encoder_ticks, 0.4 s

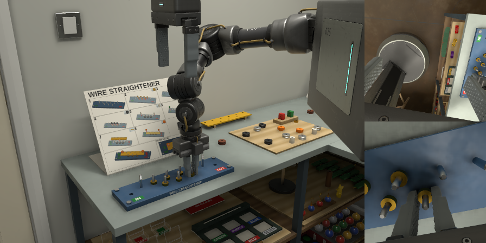R joints 84 35 -114 108 -65 -13 33, 453 -254 31, 0 0 -100, -78 -62 0, 18. L joints 149 10 -127 106 -49 49 -145, 457 107 443, 0 0 -100, 50 -87 0, 110. Torso joints 736. Base. Camera 396 734 554, 8 -94 -33, -100 -7 -3
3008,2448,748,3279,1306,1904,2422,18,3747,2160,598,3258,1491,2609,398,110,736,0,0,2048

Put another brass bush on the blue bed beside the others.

3007,2448,748,3279,1307,1902,2422,33,3747,2160,597,3258,1491,2609,398,110,736,0,0,2048
